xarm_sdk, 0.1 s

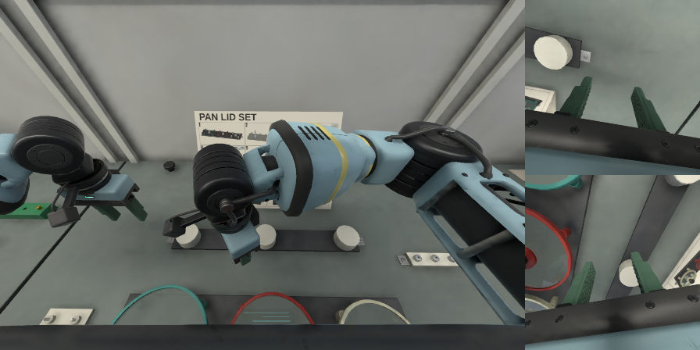R 329 51 123, 0 0 -100, 86 51 0, 52. L 404 324 124, 1 0 -100, 2 100 0, 57. Base. Head 0 46. Camera 179 0 495, 70 0 -72, 0 -100 0
right.set_servo_cartesian([329.5, 50.6, 122.9, -179.8, 0.1, 120.6])
right.set_gripper_position(402)
left.set_servo_cartesian([404.0, 324.0, 124.3, -180.0, 0.6, 179.1])
left.set_gripper_position(439)
base.move(0.0, 0.0, 0.0)
head.move(-0.1, 45.9)

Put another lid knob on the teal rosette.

right.set_servo_cartesian([329.9, 50.7, 122.7, -179.8, 0.0, 120.5])
left.set_servo_cartesian([454.7, 331.0, 119.3, -180.0, 2.1, 179.1])
